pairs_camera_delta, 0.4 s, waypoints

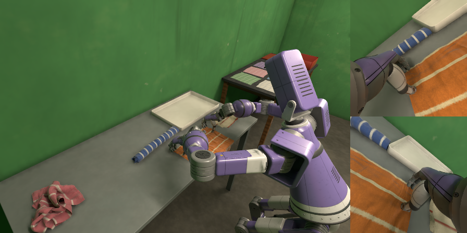R 226 85 1413, -5 83 56, -74 -41 54, 53, tips 14 12 124, 21 80 125, 4 79 125, -12 80 122. L 25 204 1219, -5 83 56, 77 39 -51, 53, tips 14 -12 124, 21 -80 125, 4 -80 125, -12 -81 122. Base. Camera 1702, 5 -83 -56

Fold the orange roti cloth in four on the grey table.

R: position x=-12 y=-5 z=+10 rotation rx=+0.1 ry=-0.5 rz=-0.4 grip=-1 thumb thumb_x=+1 thumb_y=+2 thumb_z=+0 index index_x=+0 index_y=-1 index_z=+0 middle middle_x=+0 middle_y=+1 middle_z=+0 ring ring_x=+0 ring_y=-1 ring_z=+0 | L: position x=-12 y=-3 z=+9 rotation rx=+0.0 ry=+0.0 rz=+0.1 grip=-1 thumb thumb_x=+1 thumb_y=-2 thumb_z=+0 index index_x=+0 index_y=+1 index_z=+0 middle middle_x=+0 middle_y=+0 middle_z=+0 ring ring_x=+0 ring_y=+1 ring_z=+0 | base forward=+0 left=+0 turn_left=+0.0
